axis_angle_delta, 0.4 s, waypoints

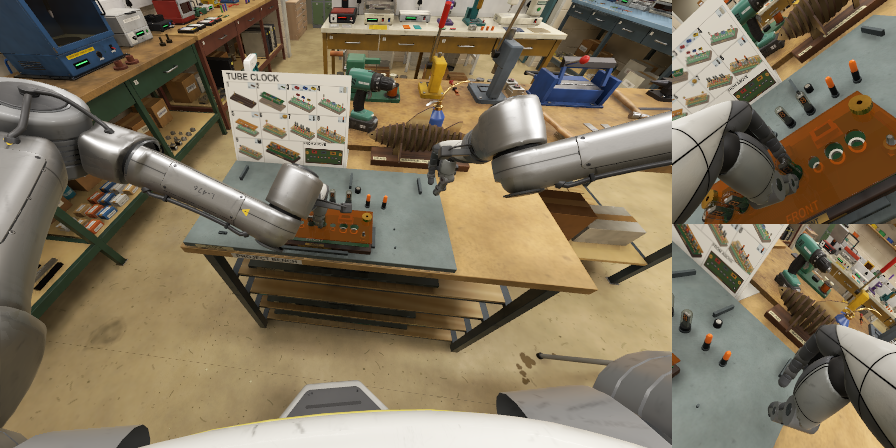R 568 -281 166, 0 0 -100, 100 -1 0, 10, tips 15 32 134, 17 70 135, 7 47 80, -11 43 71. L 546 4 85, 2 -1 -100, -99 16 -2, 4, tips 16 -35 133, 17 -64 135, 7 -49 68, -11 -46 60. Base. Head -4 50. Camera 132 -7 556, 64 -5 -77, -7 -100 0

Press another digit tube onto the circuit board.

right position: -0.1 0.0 0.1; rotation: -0.15 -0.09 -0.98 0.4; gripper: 1.1; thumb: 0.0 0.0 0.0; index: 0.0 0.0 0.0; middle: 0.0 0.0 0.0; ring: 0.0 0.0 0.0
left position: -0.1 -0.1 0.4; rotation: 0.12 -0.93 -0.35 0.1; gripper: 0.0; thumb: 0.1 -1.3 -0.4; index: 0.3 1.4 -0.5; middle: 0.0 -0.1 -0.1; ring: 0.0 -0.1 -0.1
base: 0.0 0.0 0.0
